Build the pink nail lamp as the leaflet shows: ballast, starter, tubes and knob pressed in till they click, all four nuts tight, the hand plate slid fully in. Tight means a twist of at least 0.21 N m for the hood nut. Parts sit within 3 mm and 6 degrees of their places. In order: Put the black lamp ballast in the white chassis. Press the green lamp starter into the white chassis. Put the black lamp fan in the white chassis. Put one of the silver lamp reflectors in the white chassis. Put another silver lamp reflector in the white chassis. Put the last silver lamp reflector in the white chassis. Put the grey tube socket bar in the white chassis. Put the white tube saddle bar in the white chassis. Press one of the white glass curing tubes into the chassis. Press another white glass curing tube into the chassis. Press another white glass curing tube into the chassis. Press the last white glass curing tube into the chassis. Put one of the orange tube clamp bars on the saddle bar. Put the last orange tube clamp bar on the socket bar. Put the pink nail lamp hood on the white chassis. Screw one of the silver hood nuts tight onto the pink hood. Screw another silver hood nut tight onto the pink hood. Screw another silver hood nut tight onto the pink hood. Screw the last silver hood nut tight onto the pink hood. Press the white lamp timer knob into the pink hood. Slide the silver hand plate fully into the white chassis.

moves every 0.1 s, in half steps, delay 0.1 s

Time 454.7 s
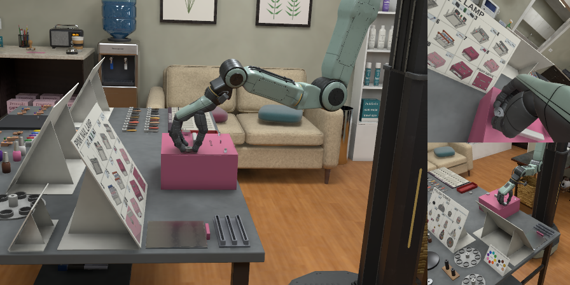C516 R482611625500600500401500517019t517537647i528573649m506578649r484574645e591571656

Rt506518495i499493498m500494498
Rt502505499i500498499m500498499
Rt500499500i500501500m500501500
Rr500501500
Rt499500500m500501500r500502500
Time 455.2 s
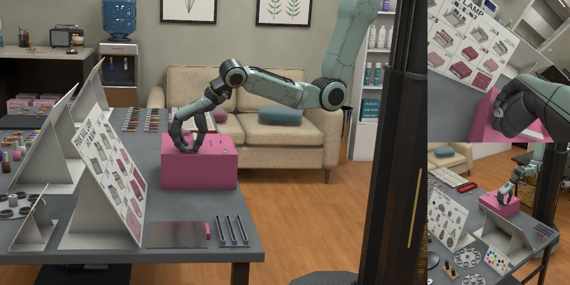C516 R482611625500600500401500517022t517535648i528575649m505578649r484574645e591571656

Rt499500500i500501500m500502500
R500504502t499499500r500503500
R502506502t499500499i500501500m500501500r500502500
R502506502500494500500
R502506502500472500500i499501500
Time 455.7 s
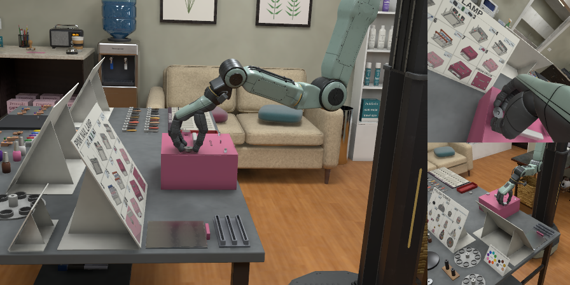C516 R482611626500600500401500516025t517534647i528577649m505580649r484578645e591571656

R502506502500452500500
R502506502500446500500t498500500
R502506500500446500500
R500506500500444500500t502499501i500502500r500501500
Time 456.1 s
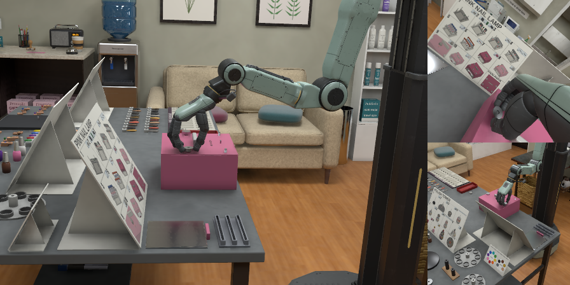C516 R482611626499600500402499482026t517533647i527578649m505580649r484578645e592572659

R500506502500444498500t503505500i500499500m500499500r500498500
R500506502500444498500t503515497i500493499m500496499
R498506500500448500500t502524493i500487497m500493498
R498506500500468500500t502524492i499487496
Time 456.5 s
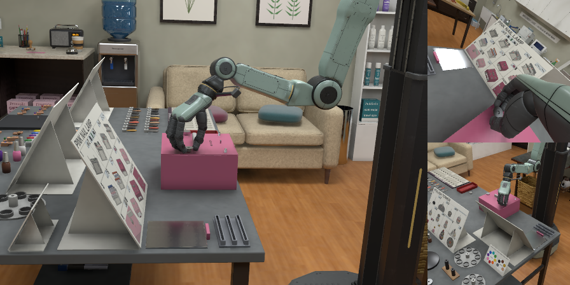C516 R483611626500600500418500443022t521536647i527577649m505578649r484576645e588571661

R498506500500492500500t501526491i499486496m500494498r500499500
R496506500500516500500r500498500
R496506500500532500500t500525492
R496506498500536500500t501525491
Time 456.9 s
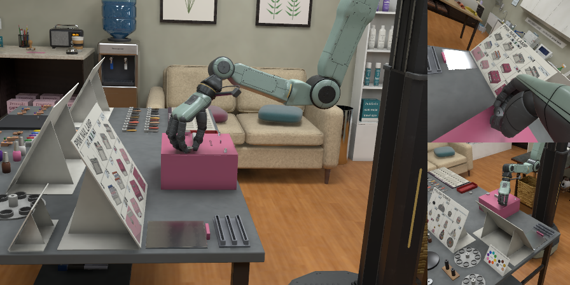C516 R483611626500600500418500443019t520537647i527575649m505576648r484575645e587570661

R496506500500538500500t503525491m501494498r500499500
R494506499500540500500
R494506499502540500500
R494506499502538502500t509526491m500492497
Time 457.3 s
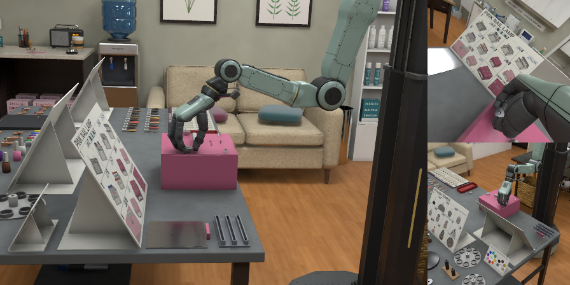C516 R483611625501600500405500468019t514537647i528574649m506577649r484574645e591571660

R494506501500538502500
R494506501500540500500t513526491i499490496
R494506501502540500500
R493506505502540500500
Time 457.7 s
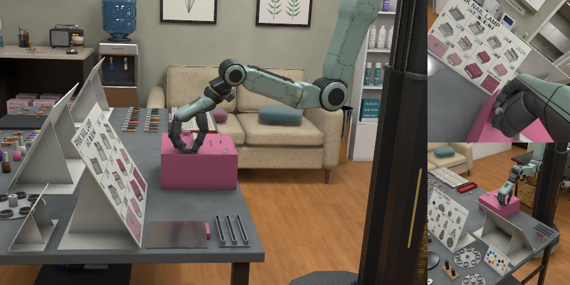C516 R483611624500600500400500497016t520539647i528571648m505578649r484573645e592572658

R493504505500536500500
R495504506500522500500
Rt501522492i499492498m500488496r500499500
Rt495515495i499493499m501487497r500498500
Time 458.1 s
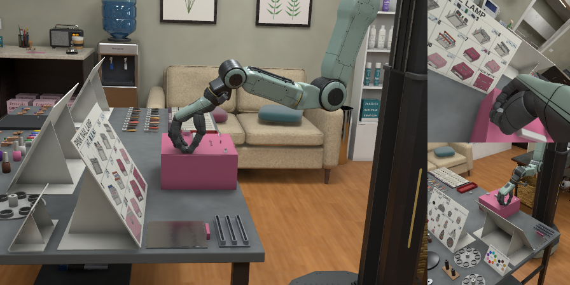C516 R482611624500600500401500516007t528546645i527568647m505577648r484573645e591571655

hold
Rt496512496i500495498m500491497
Rt499504499i500499499m500498499r500501500
Rt500500499i500501499m499501499r500502500
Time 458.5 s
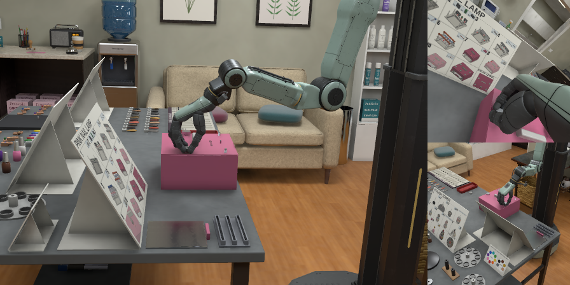C516 R482611624500600500401500516007t528545646i527567647m505576649r484572645e590571655

Ri500501500m500501500r500502500
Rt499500499i500501500m500501500r500502500
Rt499500500i500501500m500501500r500502500
R501504506t498498500i500502500m500503500r500503500
Ri500502500m500504500
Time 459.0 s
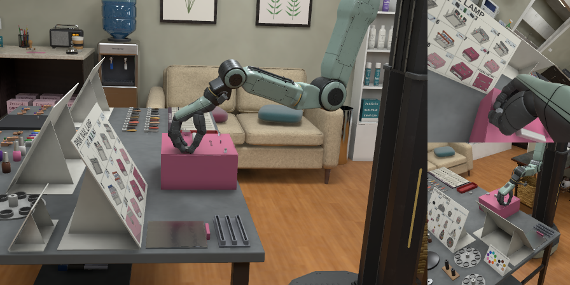C516 R482611624500600500401500517012t530543645i527571648m505578648r484574645e590571656

Rt497499500
Rm499503501
hold
R501504508
R503504510500496500500t497501500m500502501
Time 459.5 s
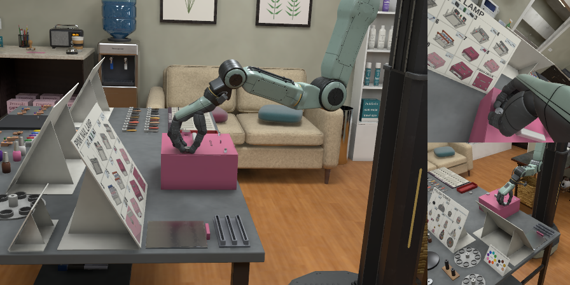C516 R482611624500600500401500517016t529541646i527572647m505581648r484577645e591571656

R503504510502474500500t497501499i499500499
R503504508502452500500
R501504508500446498500t496502499
R499504506500446498500t495502499
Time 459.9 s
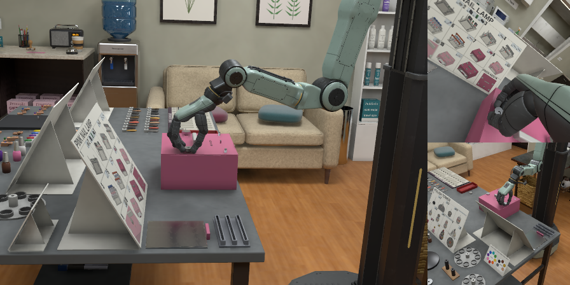C516 R482611625499600500400499497018t530541645i527574647m505581648r484577645e592572658

R500504504500444500500t488491503i500508502m501504502r500505500
R500504504498444500500t491499502i501504502m501502502r500502500
R500504502498442498500t496511498i500498500m500499500
R498506502500448498500t498523493i500488497m500493498
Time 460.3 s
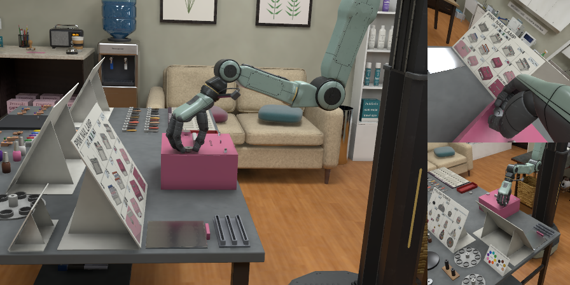C516 R482611626499600500410499457027t525535647i527580649m505583649r484580645e590571660

R496506504500470500500t498525491i500487496m500493497r500499500
R494504501500494500500t497524491i500488497m500493498r500499500
R492504501500516500500t496523492r500497500
R492504501500530502500r500498500
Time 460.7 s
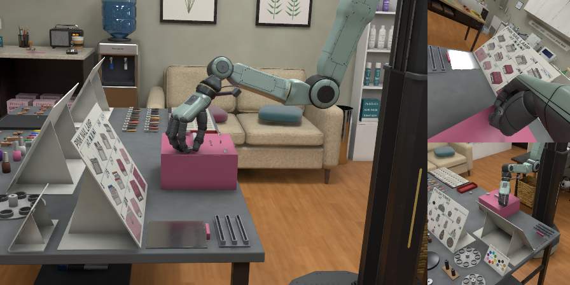C516 R483611626500600500423500437018t526540647i527575648m505579648r484578645e586570661

R494504501500536502500
R492504501502538500500t498525491i499489497m501493499r500498500
R492504501502538500500
R492504503500540502500i499490497m501492498r500498500
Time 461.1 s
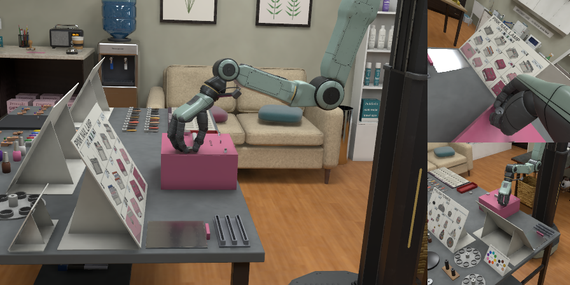C516 R483611625501600500409501458015t525542647i527573648m505579648r484576645e590571660

R493504505500540502500
R491506505502538500500
R491506505502538500500
R491506507502540500500t503524491i499493498m500491497
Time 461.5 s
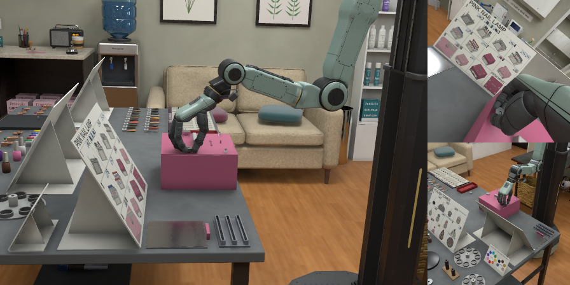C516 R483611624500600500401500485014t521541647i527570648m506579649r484574645e592572658

R491506509500540500500
R491506509500536500500t507525490i499495498
R493506509502524500500
Rt501520492i500494498m500487496r500498500
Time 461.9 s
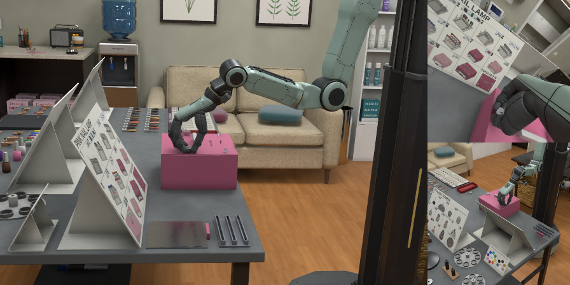C516 R482611623500600499401500513008t525546646i527568647m506579649r484574645e591571656

Rt495515494i500494498m500491498
Rt494510496i500491497r500498500
Rt495509496
Rt493501500i500496499m500497500r500502500
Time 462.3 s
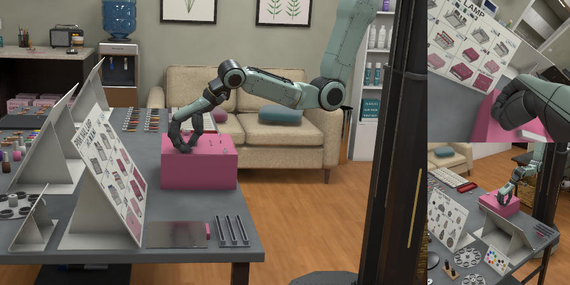C516 R481611624500600500401500517000t529556643i527569648m505575648r484572645e590571655

Rt491485504i500505501m500502501r500507500
Rt490476505i500511502m500506501r500509500
Rt489473506i500510502m500507501r500507500
Rt487470506i500507501m500506501
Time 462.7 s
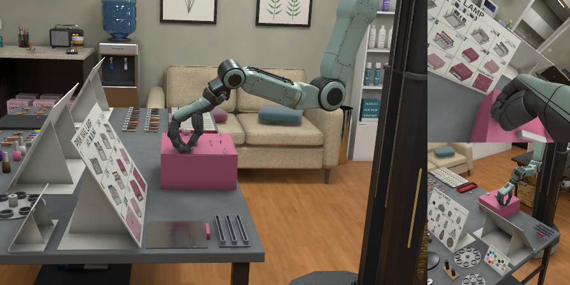C516 R481611624499600500401499517002t529554643i527574649m505577649r484578645e590571655

Rt485468506m500502501
Rt484467504
R507506509t488480500m500499500
R503508508t493488500
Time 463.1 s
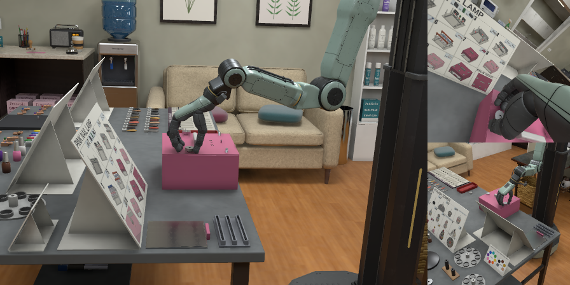C516 R482610624500600500402500518037t517525649i527581650m505582650r484581645e590571655

R501508506500494500500t501502500
R504508504500472500500t506521498i500495499m500497499
R504508504500452500500t508534494i500489497m500494498
R502508504500446500500t507540490i500485496m500492497
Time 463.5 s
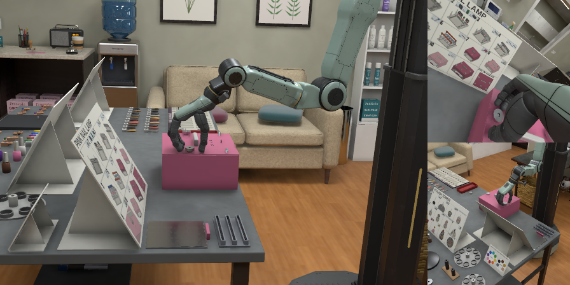C516 R482610625500600500400500508042t515519649i527580649m505581650r484581645e591571657

R498506502500446502500t504525493i500490497m500494498r500497500
R494504501500444502500t501516496i499495499m500498500r500494500
R494504499500444502500t498511498i499496500m500500501
R492506499500442502500t497520494i500491497m500498499
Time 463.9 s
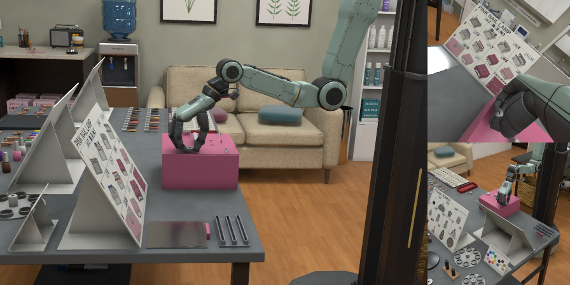C516 R483611626501600500406501467019t523536647i527574648m505575648r484579645e591571660

R494506501500446502500t496523493i500489497m500497499
R492506503500468502500t495525491i500489496m500493498r500498500
R490504503500494500500t493524492m501492498r500497500
R490504503500516500500t491523492
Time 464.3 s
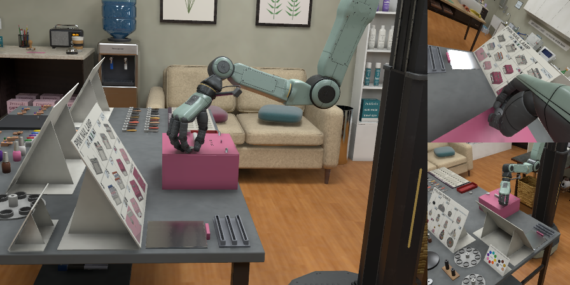C516 R484611625500600500423500436015t527538647i527571648m505575648r484575645e587570661

R490504503500532502500
R490506503500536502500t491524491i499492497
R490506503500538502500t492524491i499492498
R490506503500538502500m500491497
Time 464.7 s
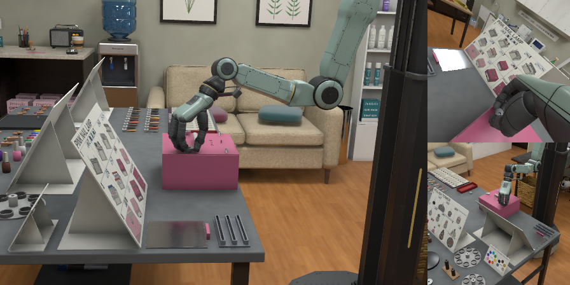C516 R484611625501600500412501452016t523538648i527570647m506576649r484573645e589571660

R490506503500538502500
R489506505502538502500
R489506505502538502500t499525491i500496498
R489506505500538500500
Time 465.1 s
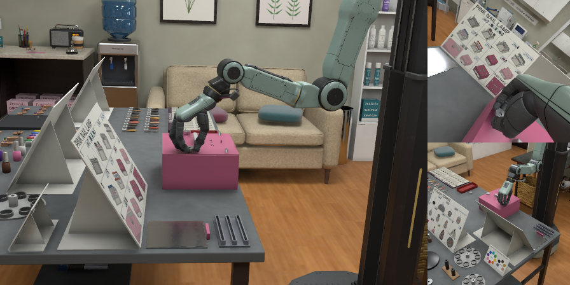C516 R483611624500600500402500479016t516537647i527567647m505576649r484573645e592572659

R489506507500540500500
R489506507502540502500t505526491i499498499
R489506507502536502500
R491506507500522500500t509526492i499500500m500490496
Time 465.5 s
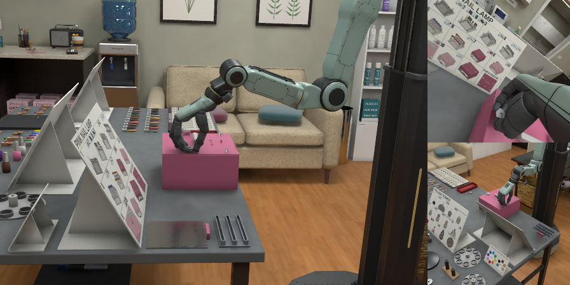C516 R483611624500600500400500508016t511536647i527566646m505577649r484573645e592571656

hold
Rt511526492m500489496
hold
R493506507t507519495m500493497
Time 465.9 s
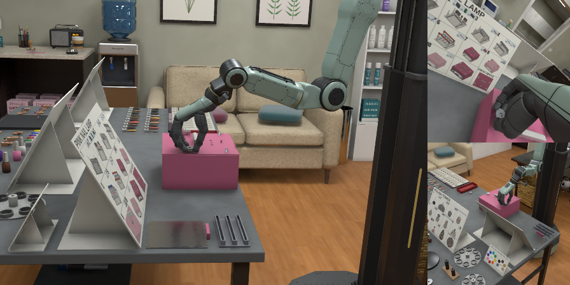C516 R482611624500600500401500517017t512536647i527568647m505577649r484573645e591571656

R497506510t501506499i500499500m500498500
R501506514t499500500i500499500m500501500
Rt498500500i500500499r500501500
Rt498500499i500500499m500501499r500502500
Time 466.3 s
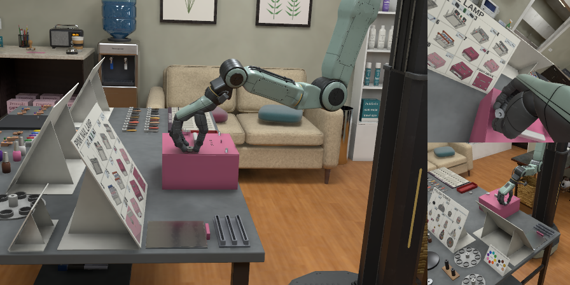C516 R482611625500600499401500517020t514534648i527569648m505577650r484573645e591571656

Rt497500499m500502500
R501506508502500500500t497498499i500501500m500503500r500503500
R501506506t496497499i499502500m500503500r500504500
Ri499502499m500502500
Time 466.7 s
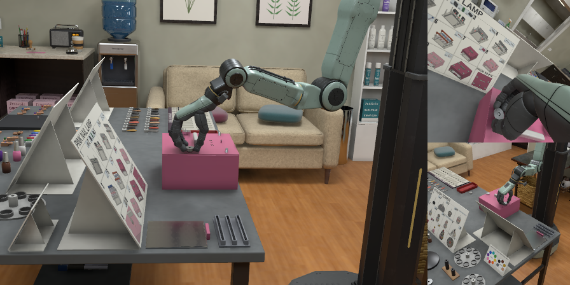C516 R482611625500600500401500517024t514532647i527572648m505579649r484575645e591571656

R502502504t496497500i499501500
R502490502
R504476504
R506464519500496500500t501500500i500498499
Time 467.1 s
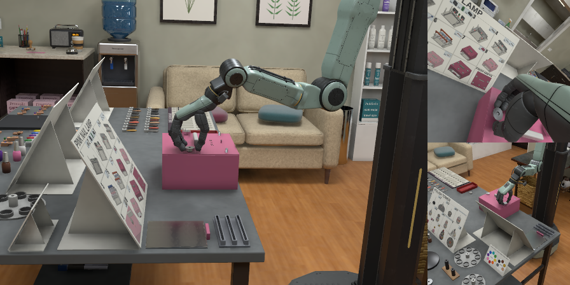C516 R482610626500600500401500517030t510529647i526575648m505581649r484578645e591571656

R512460537500492500500t504498501i500504501m500503501r500505500
R520470564500486500500t507498502i501509502m500504501r500508500
R524482587500480500500t507498501i501509502
R529492597500478500500t505499501i501506501m500502500
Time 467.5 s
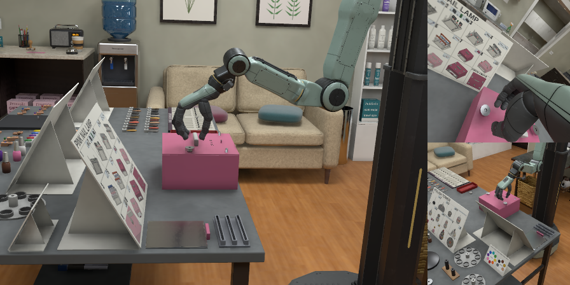C516 R485602635500600500401500511035t514527648i527578649m505584650r484583645e594572659

R529496599500478500500t503500500i500503500
R529500597500478498500i500502500
R529504597500478498500
R529510597502480500500
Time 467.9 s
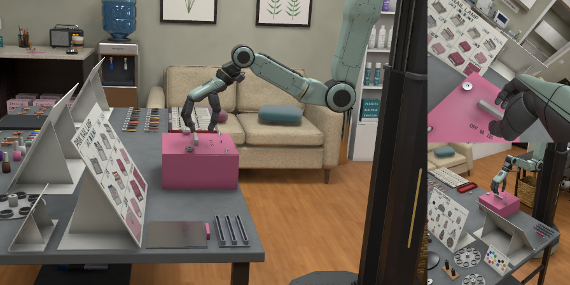C516 R492601656500600500400500493039t519527648i527585650m505585650r484586645e602574665

R529512597502480500500
R529514597500478498500
R529518597500478498500
R527522597502478500500
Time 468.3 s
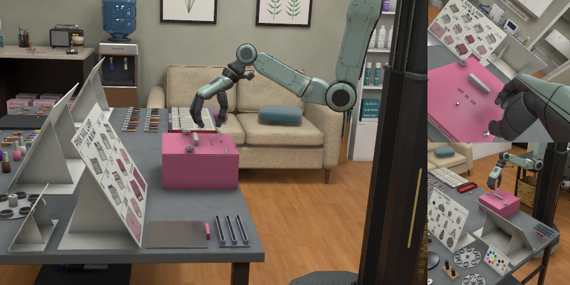C516 R498604678500600499403499476039t519527648i527585650m505585650r484586645e605574668

R525528593502480500500
R524546581502482498500
R520562564502486498500
R512574541502490498500
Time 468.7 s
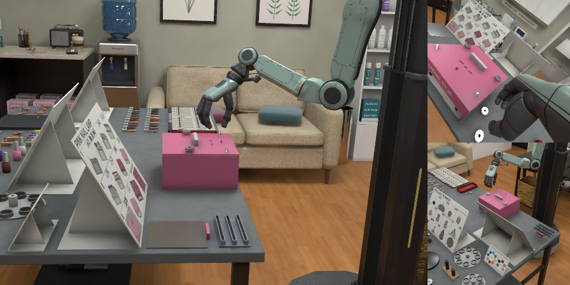C516 R504611699499600499408499461039t519527648i527585650m505585650r484586645e603573673

R506580521
R503570508
R502554500
R500536498
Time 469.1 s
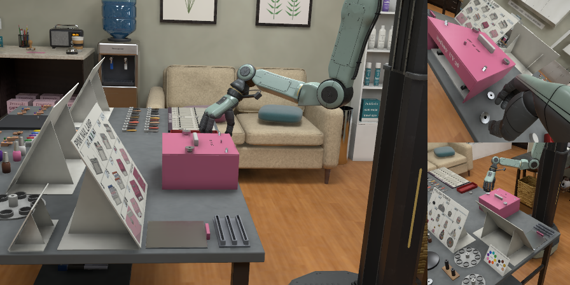C516 R506627705500600500410500457039t519527648i527585650m505585650r484586645e602573674

R500520498
R500508500
hold
hold
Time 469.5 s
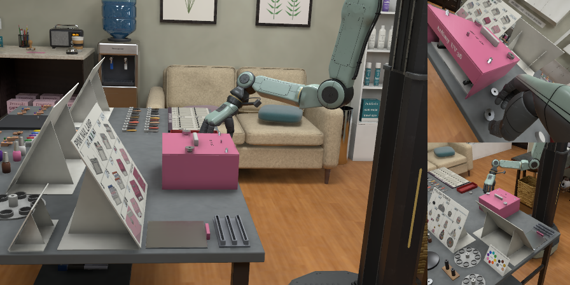C516 R506633705500600500410500457039t519527648i527585650m505585650r484586645e602573674

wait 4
R503506494
R507516491
R507524491
R505528492
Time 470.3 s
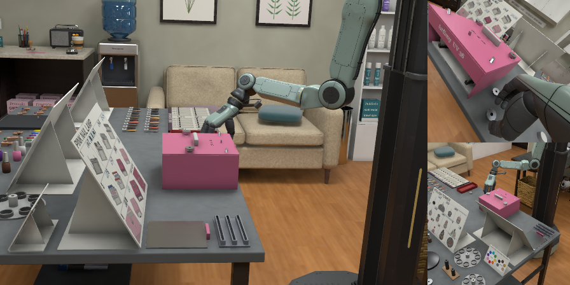C516 R507635704500600500410500457039t519527648i527585650m505585650r484586645e603573673

R502524496
R500514500
R500506500
hold
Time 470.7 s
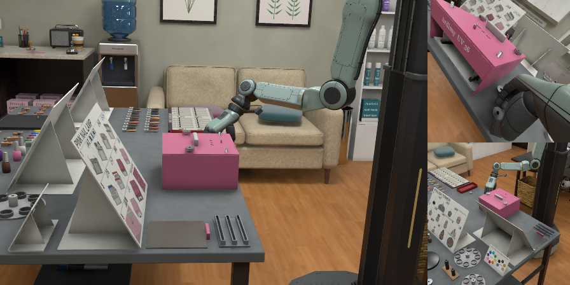C516 R507640703500600500410500457039t519527648i527585650m505585650r484586645e604574673

hold
Rt501503500i500498500m500497500r500497500
Rt501505500i500496500m500495500r500495500
Rm500495500
Rt500504500i500496500m500495500r500495500
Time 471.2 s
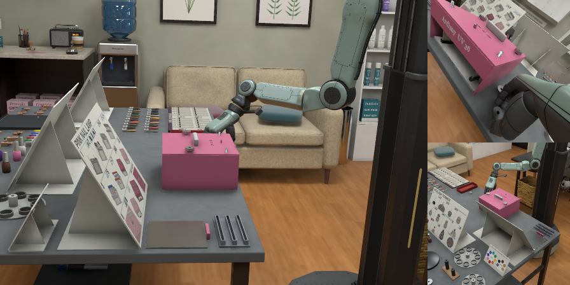C516 R507640703500600500410500457034t519529648i527583650m505583650r484583645e604574673

Rt500503500i500496500m500495500r500495500
Rt500503500m500495500r500495500
Rt500503500i500496500m500495500r500495500
Rt500504500i500496500m500499500r500495500
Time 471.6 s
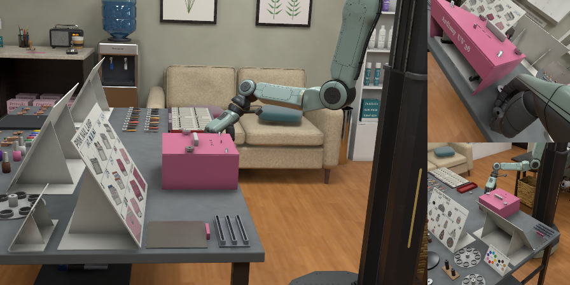C516 R507640703500600500410500457025t520533648i527578650m505577650r484577645e604574673

Rt500499500r500495500
Rt500501500i500501500m500498499
Rt500506499i500498500m500496499
Rt501512498i500496499m500496499
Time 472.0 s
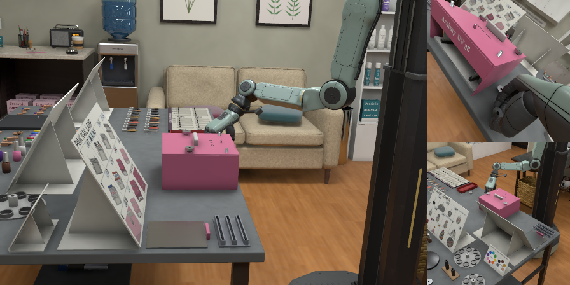C516 R507640703500600500410500457024t520533649i527576650m505576650r484571645e604574673

Rt501511497i500495498
R500492500t500512497i500494498m500494498r500498500
R500478500
R500454500
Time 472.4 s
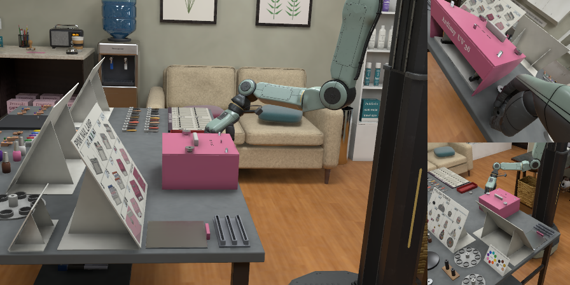C516 R507639703500600500410500457020t520536648i528576649m505576650r484570645e604574673

R500426500i499494499m501494498
R500408496498498500500
R501400490t500513497i499493498m501493498
R502404476500496500500t500515496i500492498
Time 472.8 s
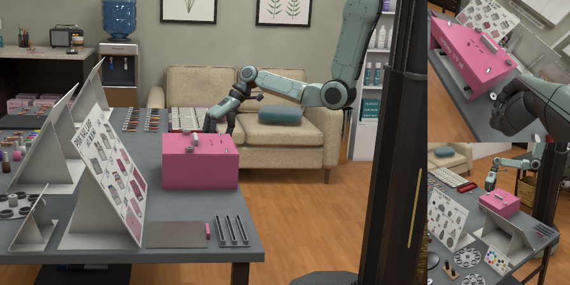C516 R507624703499600500410499457020t520536649i527575650m505575650r484569645e604574673

R503416452500490498500
R505438426500486498500
R505458408498484500500m501492497
R508472398498482500500
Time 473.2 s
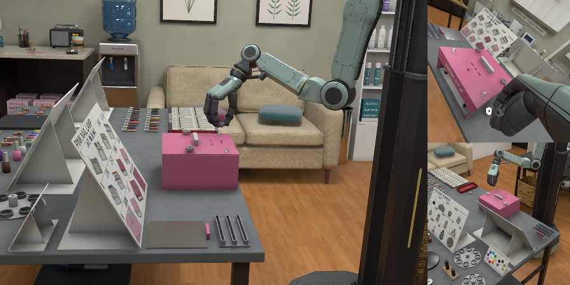C516 R508606693499600501413500451020t520536649i528575650m505575651r484569645e604574671

R506478394498482498500
R506484394498482498500
R506490394498482500500
R506494392498482502500
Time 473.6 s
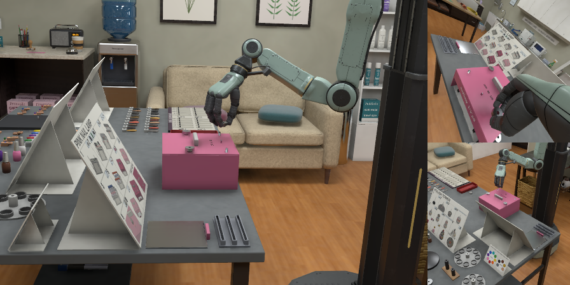C516 R510600670500600501420501440020t520536649i528575650m505575651r484569645e607574668

R508498392498482500500
R508504396498482500500
R505508402496484500500
R506514414496486500500
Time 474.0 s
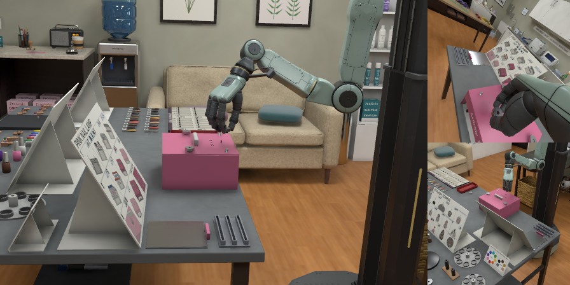C516 R511600646500600501429501429020t520536649i528575650m505575651r484569645e609574666

R505518432498488502500
R502518454498492502500
R502518476498496500500
R501514490
